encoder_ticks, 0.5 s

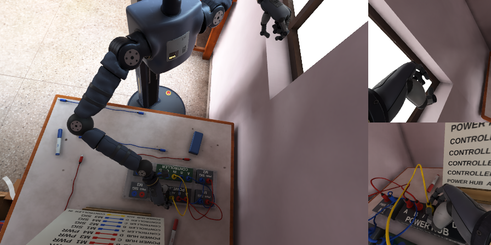R joints 28 62 -48 92 20 -31 113, 620 -378 54, 50 49 -71, 71 -71 0, 3, tips 18 34 106, 19 58 108, 7 46 62, -10 43 56, -22 42 51. L joints 13 124 44 136 93 -66 72, 386 212 537, 50 0 -87, -87 0 -50, 12, tips 17 -28 106, 17 -66 108, 6 -43 74, -10 -40 66, -21 -39 60. Torso joints 719. Base. Camera 552 -450 1044, -19 34 -92, 62 77 16
2370,2754,1499,3097,2276,1699,3337,3,18,34,106,19,58,108,7,46,62,-10,43,56,-22,42,51,2191,3460,2549,3597,3106,1298,2866,12,17,-28,106,17,-66,108,6,-43,74,-10,-40,66,-21,-39,60,719,0,0,2048

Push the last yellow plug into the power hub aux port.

2362,2746,1500,3085,2268,1709,3339,0,20,52,96,22,41,97,7,46,62,-11,43,55,-21,42,50,2189,3463,2550,3596,3105,1300,2867,12,17,-28,106,17,-66,108,6,-43,74,-10,-40,67,-21,-39,60,719,0,0,2048
